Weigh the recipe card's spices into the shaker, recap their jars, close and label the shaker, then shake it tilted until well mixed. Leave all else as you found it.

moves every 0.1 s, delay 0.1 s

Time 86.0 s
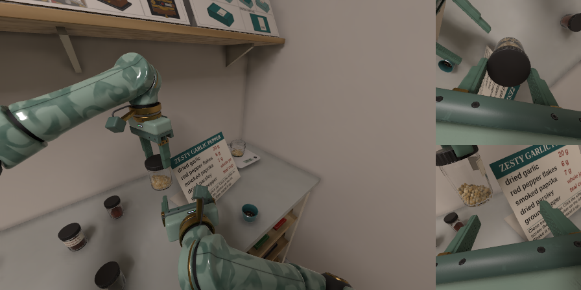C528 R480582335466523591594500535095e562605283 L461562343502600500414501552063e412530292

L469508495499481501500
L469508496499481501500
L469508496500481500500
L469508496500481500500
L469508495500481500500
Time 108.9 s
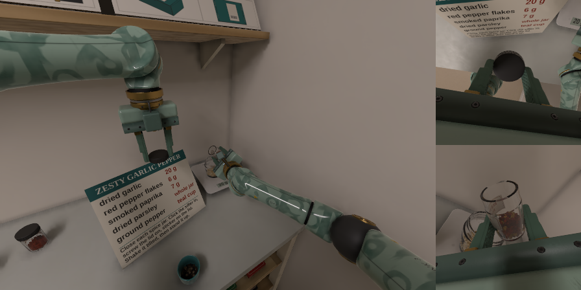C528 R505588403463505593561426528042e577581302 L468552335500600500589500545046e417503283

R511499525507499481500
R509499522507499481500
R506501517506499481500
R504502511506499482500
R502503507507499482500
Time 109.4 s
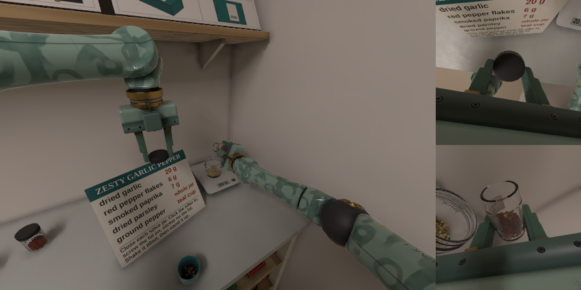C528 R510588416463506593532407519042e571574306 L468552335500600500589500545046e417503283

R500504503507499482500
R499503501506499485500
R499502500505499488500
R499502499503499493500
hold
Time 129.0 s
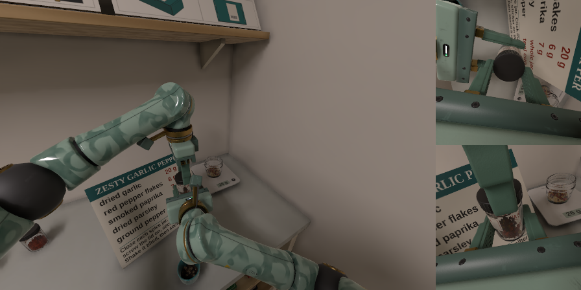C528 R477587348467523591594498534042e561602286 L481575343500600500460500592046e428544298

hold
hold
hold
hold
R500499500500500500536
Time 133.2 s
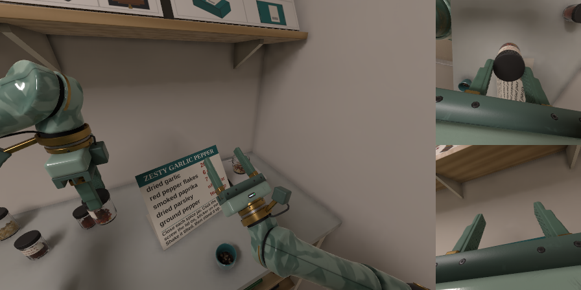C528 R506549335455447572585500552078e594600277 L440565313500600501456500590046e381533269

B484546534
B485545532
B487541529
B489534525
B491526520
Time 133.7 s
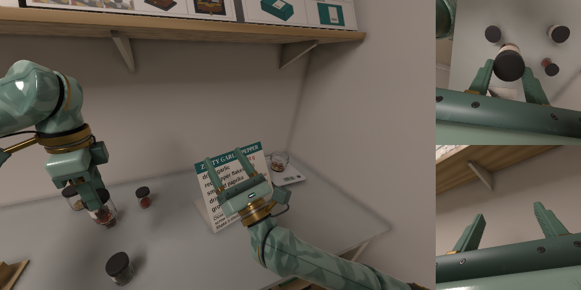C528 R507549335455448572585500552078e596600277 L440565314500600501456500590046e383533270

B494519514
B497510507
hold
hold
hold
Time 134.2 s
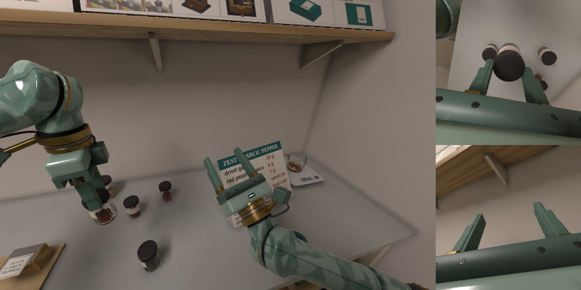C528 R507549335455448573585500552078e598600277 L440565314500600501456500590046e385533272

hold
hold
hold
L500500500500499500500
L495503502500494500500
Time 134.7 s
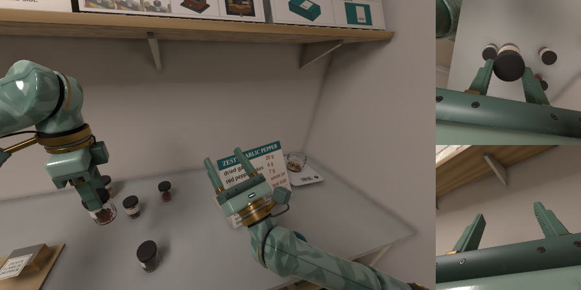C528 R506549335455448573585500552078e597600277 L440565313500600501456500590046e384533272

L488507504500488500500
L482510506500484500500
L478511509500482500500
L476512510500481500500
L475512510500482500500
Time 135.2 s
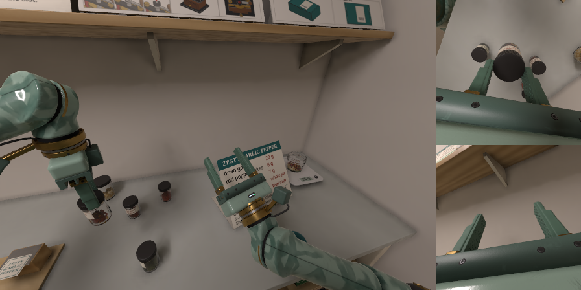C528 R506549335455448572585500552078e597600277 L433569317500600500437500578046e382535269

L475512510500482501500
L476511510500482501500
L477512510500481500500
L476512510501481500500
L475512510501481501500
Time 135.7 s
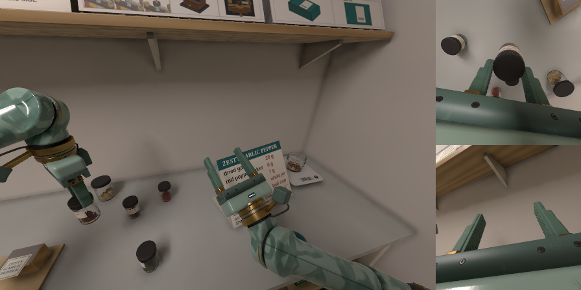C528 R506549335455448572585500552078e597600277 L419576323500600500413501549046e378539265

L476511510500482501500
L476511510500482500500
L476512510501482500500
L476512510501482501500
L477511510500482501500
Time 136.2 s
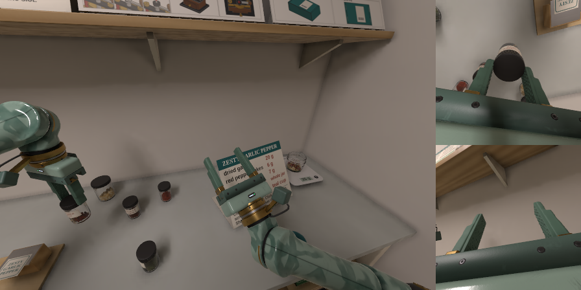C528 R506549335455448573585500552078e597600277 L406583330500600500401500517046e378542264

L477511510500482500500
L477512510501481500500
L476512510501481501500
L477513509500482501500
L478513509500482500500
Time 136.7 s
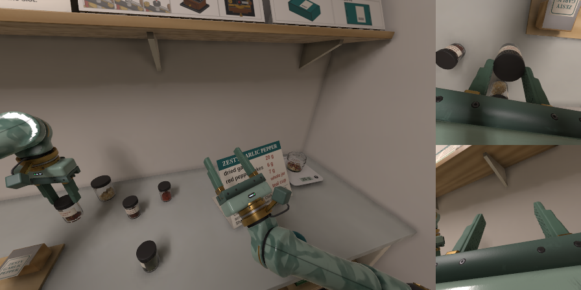C528 R506549335455448573585500552078e597600277 L395589335500600500401500486046e378544265

L479513509501482500500
L480513509501482501500
L481514508500481501500
L482515508500481501500
L484516507501482501500
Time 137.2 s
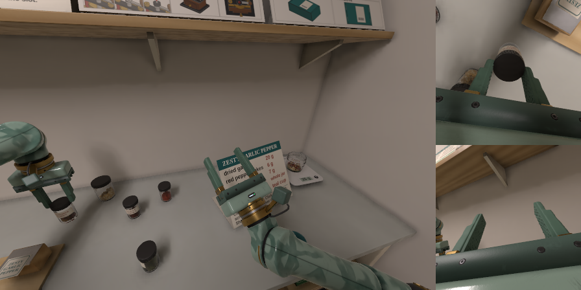C528 R506549335455448573585500552078e597600277 L383597341500600499413500450046e381547269

L487518505501483501500
L490519504500484500500
L495517502500490500500
L499514500501496500532
L500508499
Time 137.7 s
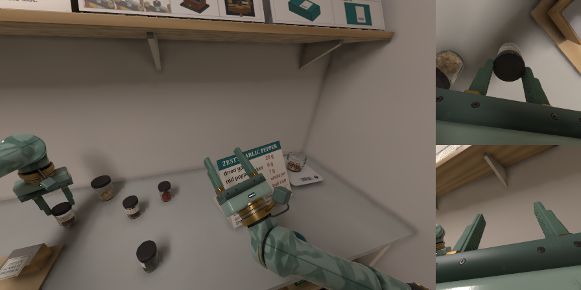C528 R506549335455448573585500552078e597600276 L377606344500600499428500430046e383551271

L500503499500500500500
hold
hold
hold
L500488500
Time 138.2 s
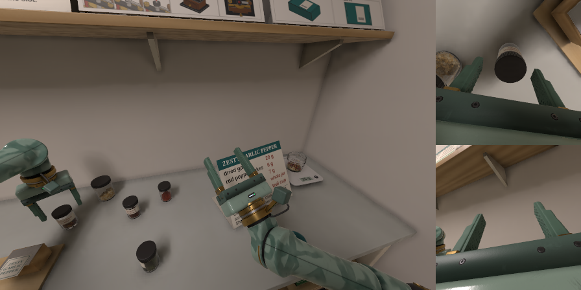C528 R506549335455448572585500552078e597600276 L377609344500600500429500430078e383552271

L502477500500501500500
L508474501500507500500
L515478502500512500500e500488500
L523484503500516500500
L530488504500517500500
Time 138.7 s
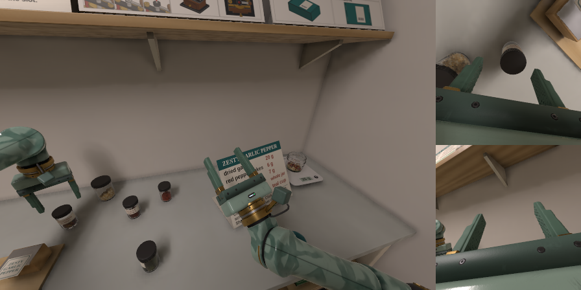C528 R506549335455448572585500552078e597600277 L382598344500600500421500439078e383546271

L536491505500518500500
L538493505499518500500
L539496505499518500500
L541497505500518499500
L542498505500517499500
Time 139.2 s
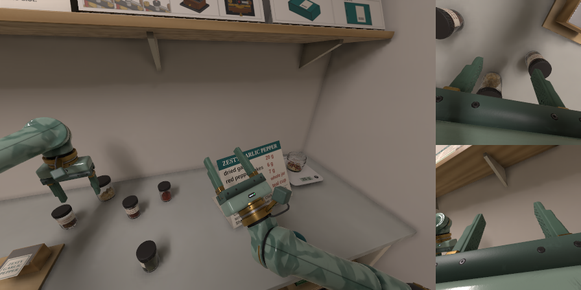C528 R506549335455448572585500552078e597600277 L401595346499600500405499468078e387546276

L542498505500517499500
L543498506500518500500
L542498506500518500500
L538498505500516500500
L530499503500512499500
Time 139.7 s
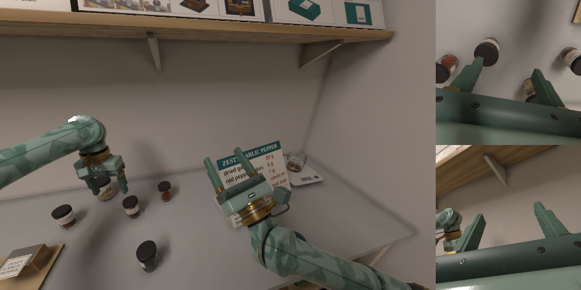C528 R506549335455448573585500552078e597600277 L423594349499600500400499500078e395547283

L517499501500507499500
hold
L500499500
hold
L500501500
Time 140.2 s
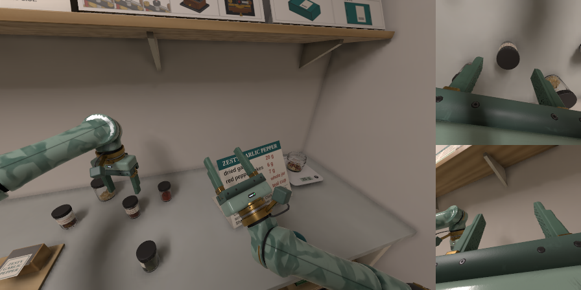C528 R506549335455448572585500552078e597600277 L429594349500600500400500509078e397547284

L501507503
L502515505
L502523506e506509504
L501527504
L500524502
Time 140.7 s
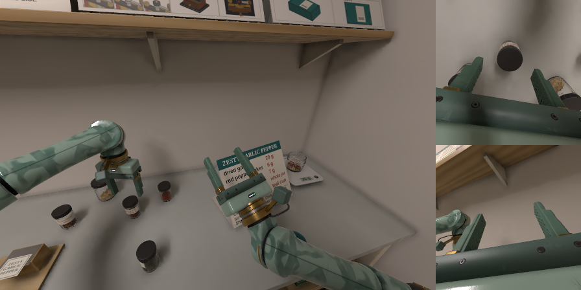C528 R506549335455448573585500552078e597600277 L430601352500600500400500508078e399551286

L501520500
L501510500
hold
L500499499
L500499499500500500460
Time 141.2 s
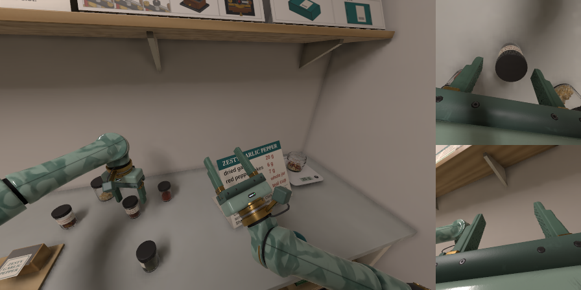C528 R506549335455448572585500552078e597600277 L430608352500600500400500508078e400554286

L500499499500500500460
L500499500500500500460
L500500500500500500490
L500500500500500501490
L500500499500500501490
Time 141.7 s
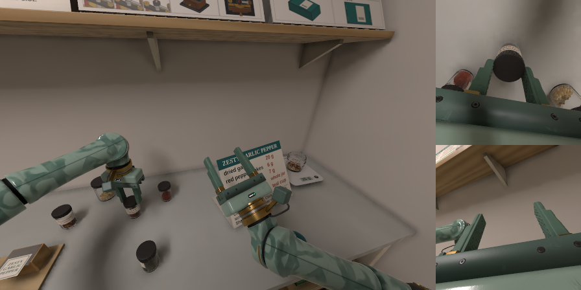C528 R506549335455448572585500552078e597600277 L430608352500600500400500508046e400554286

hold
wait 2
L500500500500500500500
hold
hold
R491496492501498501500 L500487500500502500500
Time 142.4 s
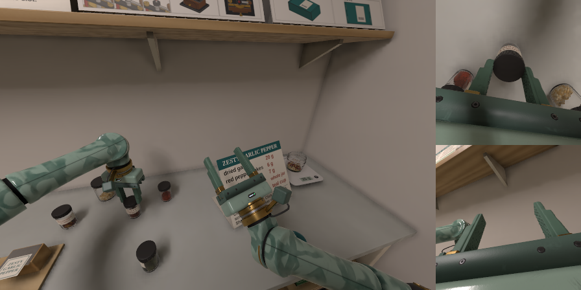C528 R506549335455448572585500552078e597600277 L430608352500600500400500508046e400554286

R482492485503497502500 L500473500500504500500
R474488478504495503500 L500460500500509500500
R469487474505494503500 L501453499500515500500
R467486472505494504500 L501451498500517500500
R467486473505494504500 L501452497500518500500
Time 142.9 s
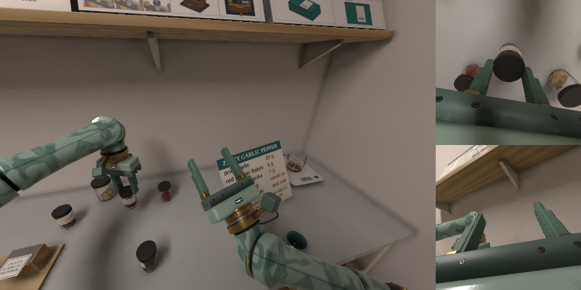C528 R496545327453442567582500558078e588604278 L430593352500600500402500521046e400547286

R471488476504494503500 L502456494499518500500
R478490481504495502500 L504460490499518500500
R488494489 L505465486500517500500
L506468481500518499500
R500500498500499500500 L507474476500518500500
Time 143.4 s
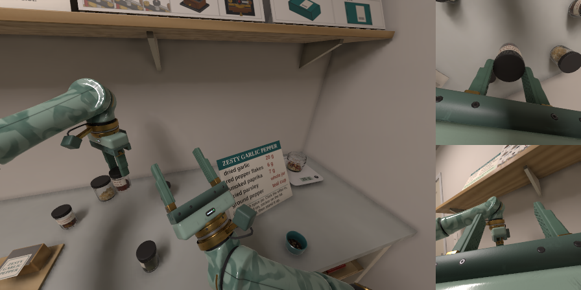C528 R483539317451436558577500564078e575607279 L431570347500600501416499554046e398535284

L509479472499518500500
L510484467499517500500
R500499500 L511488463499518499500
L512492459499518499500
L513496456499517500500
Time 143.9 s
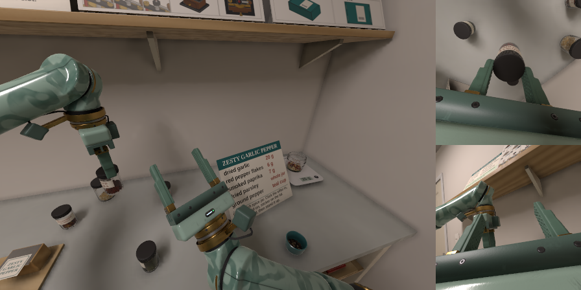C528 R483539317450436558576500565078e575607279 L436561330500600501439499579046e390531277

L512498459500515500500
L510499465499513500500e488495486
L506500479e493495491
L503500492499502500500e498495496
Le500500500
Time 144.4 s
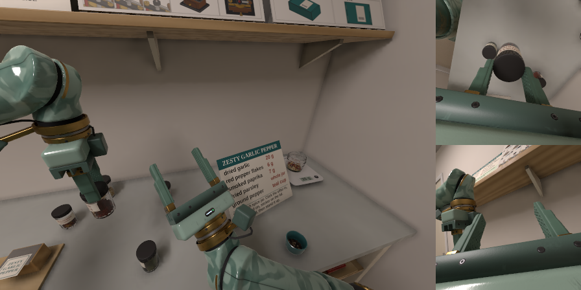C528 R483539317450436558576500565078e575607279 L440561314499600500456500590046e385529272

hold
hold
hold
hold
B500499499
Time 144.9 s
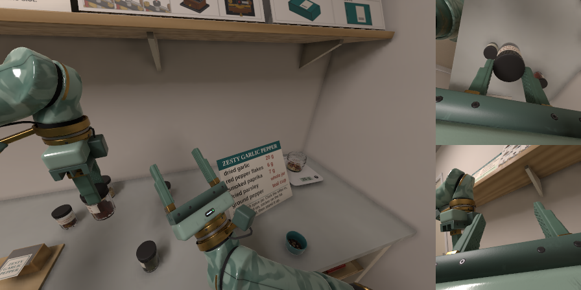C528 R483540317450436558576500565078e575607279 L440561314500600500457500590046e385529272

B502492494
B506480484
B509466474
B511454465
B513445458
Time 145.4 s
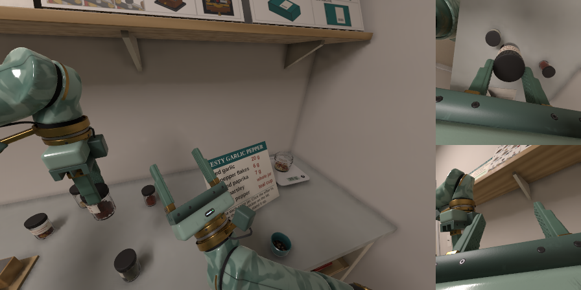C528 R483540317450436558576500565078e572607279 L441561314500600500457500590046e383529269

B514441454
B514440454
B514443456
B513449461
B510460469
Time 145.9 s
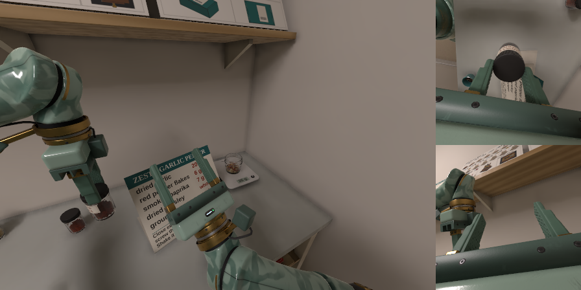C529 R483540317450436558576500565078e571607279 L440561314499600500456500590046e381529269

B507472478
B504487489
hold
hold
hold
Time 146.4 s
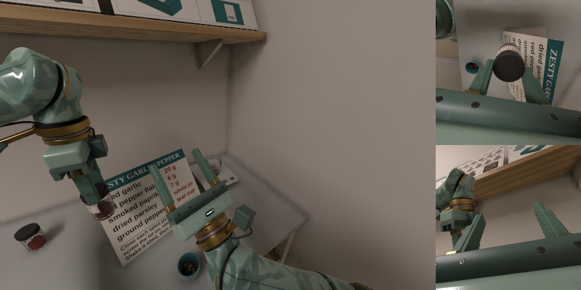C528 R483540317450436558576500565078e576607279 L440561314500600500456500590046e386529272

hold
hold
hold
hold
hold
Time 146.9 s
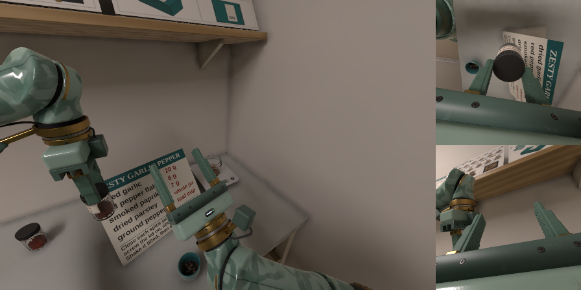C528 R483540317450436558576500565078e575607279 L440561314500600500456500590046e386529272

R501508504496502497500 L511502507
R500516509491503494500 L521506516
R500522513488504493500 L530509523
R499524514486505492500 L534511526
R498526513486506491500 L535512527
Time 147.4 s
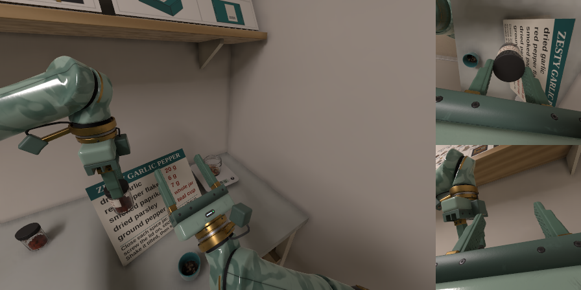C528 R483547321449448568579502561078e576608278 L450564321499600499456500590046e392530279

R498526512485506491500 L535511528
R499527513485505491500 L535511529
R500526513485505491500 L536512529
R500527513485506491500 L536512528
R499527512485506491500 L534512527
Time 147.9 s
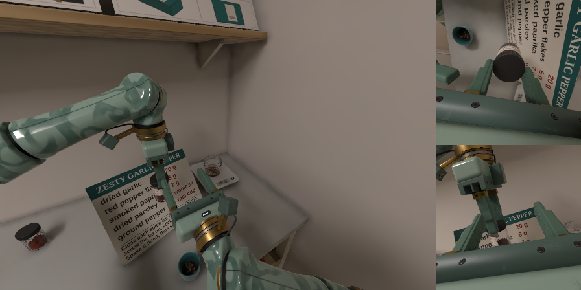C528 R482563329451480585586504551078e573608278 L470571337499600499457500590046e415535294

R499527512485505491500 L529510524
R499526511485505491500 L524508518
R499526511486505491500 L514504510
R499526510486505491500e489495507
R500524509486505491500
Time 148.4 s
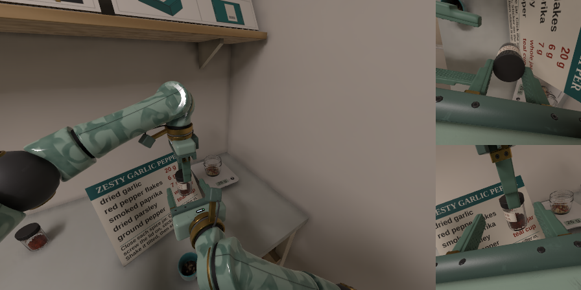C528 R482576335457508590590502543078e568608279 L481575345500600500457500590046e428538298

R500520507488504493500
R500511504494503496500
hold
hold
hold
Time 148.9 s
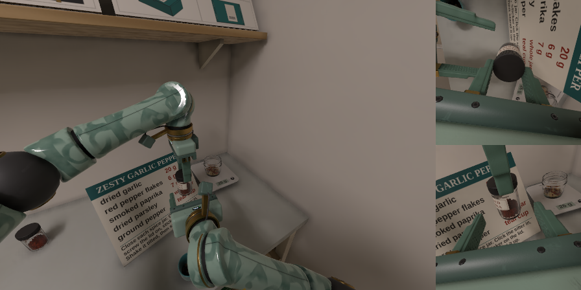C528 R482583337464523590593500538078e564606282 L481575345500600501457499590046e428539298

hold
hold
R501500500 L501499500
hold
R501500500
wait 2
R495503512
